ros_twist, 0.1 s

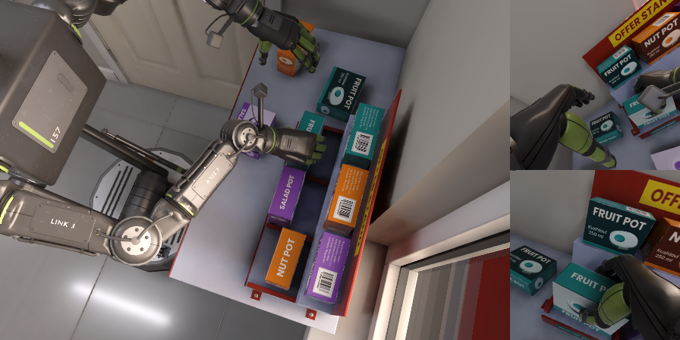R 584 177 114, 14 42 -89, 99 1 15, 52, tips 16 12 124, 21 79 125, 4 78 125, -13 76 122, -27 88 109. L 501 277 265, 21 -1 -98, -98 0 -21, 96, tips 15 12 123, 21 -106 124, 4 -106 125, -13 -107 122, -28 -104 102. Base. Camera 634 -223 1030, -15 30 -94, 95 31 -6

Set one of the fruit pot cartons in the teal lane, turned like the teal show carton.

right_twist: {linear: {x: -0.054, y: 0.003, z: 0.113}, angular: {x: 0.33, y: 0.53, z: -0.16}}
right_gripper: {position: 0.037}
right_thumb: {thumb_x: 0.000, thumb_y: 0.000, thumb_z: 0.000}
right_index: {index_x: 0.000, index_y: 0.000, index_z: 0.000}
right_middle: {middle_x: 0.000, middle_y: 0.000, middle_z: 0.000}
right_ring: {ring_x: 0.000, ring_y: 0.000, ring_z: 0.000}
right_little: {little_x: 0.000, little_y: 0.000, little_z: 0.000}
left_twist: {linear: {x: 0.000, y: 0.000, z: 0.000}, angular: {x: 0.00, y: 0.00, z: 0.00}}
left_gripper: {position: 0.096}
left_thumb: {thumb_x: 0.000, thumb_y: 0.000, thumb_z: 0.000}
left_index: {index_x: 0.000, index_y: 0.000, index_z: 0.000}
left_middle: {middle_x: 0.000, middle_y: 0.000, middle_z: 0.000}
left_ring: {ring_x: 0.000, ring_y: 0.000, ring_z: 0.000}
left_little: {little_x: 0.000, little_y: 0.000, little_z: 0.000}
cmd_vel: {linear: {x: 0.000, y: 0.000}, angular: {z: 0.00}}
